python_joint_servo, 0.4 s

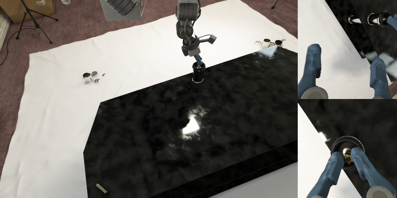R joints 126 -23 -17 135 -28 29 -1, 326 -211 565, 38 5 -93, 11 -99 0, 12. L joints 161 0 29 132 -6 -12 -172, 304 32 719, 17 -37 -92, -38 -88 28, 72. Torso joints 187. Base. Camera 257 -907 1145, -17 62 -77, 98 12 -12
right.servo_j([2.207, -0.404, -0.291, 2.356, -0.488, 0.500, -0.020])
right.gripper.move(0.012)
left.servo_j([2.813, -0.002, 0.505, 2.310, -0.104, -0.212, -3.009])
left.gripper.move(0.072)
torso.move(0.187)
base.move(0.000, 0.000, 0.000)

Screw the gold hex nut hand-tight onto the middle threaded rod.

right.servo_j([2.204, -0.406, -0.257, 2.350, -0.443, 0.517, 0.042])
right.gripper.move(0.009)
left.servo_j([2.816, 0.000, 0.505, 2.310, -0.104, -0.215, -3.009])
torso.move(0.186)
